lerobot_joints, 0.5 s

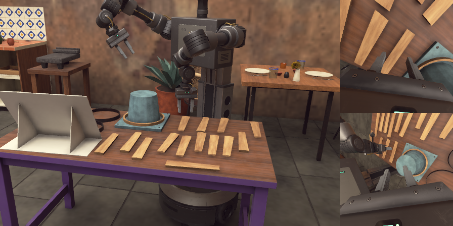R joints 120 16 -120 81 -47 63 -77, 531 -67 1133, -37 45 -81, 83 -23 -51, 36. L joints 92 14 -122 136 -66 -21 83, 321 152 839, 0 0 -100, 83 -56 0, 56. Torso joints 739. Base. Camera 1495 1272 1380, -65 -69 -33, -73 68 2
{"right_j1.pos": 120.4, "right_j2.pos": 16.2, "right_j3.pos": -120.3, "right_j4.pos": 80.7, "right_j5.pos": -46.7, "right_j6.pos": 62.9, "right_j7.pos": -77.1, "right_grip.pos": 33, "left_j1.pos": 92.0, "left_j2.pos": 13.8, "left_j3.pos": -122.0, "left_j4.pos": 135.9, "left_j5.pos": -65.7, "left_j6.pos": -20.5, "left_j7.pos": 82.7, "left_grip.pos": 51, "t1.pos": 739.3, "forward.pos": 0.0, "left.pos": 0.0, "turn_left.pos": 0.0}

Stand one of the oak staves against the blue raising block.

{"right_j1.pos": 115.0, "right_j2.pos": 10.2, "right_j3.pos": -121.8, "right_j4.pos": 59.8, "right_j5.pos": -57.3, "right_j6.pos": 78.4, "right_j7.pos": -64.5, "right_grip.pos": 33, "left_j1.pos": 86.9, "left_j2.pos": 7.1, "left_j3.pos": -123.3, "left_j4.pos": 132.6, "left_j5.pos": -65.8, "left_j6.pos": -24.7, "left_j7.pos": 68.0, "left_grip.pos": 51, "t1.pos": 738.6, "forward.pos": 0.0, "left.pos": 0.0, "turn_left.pos": 0.0}
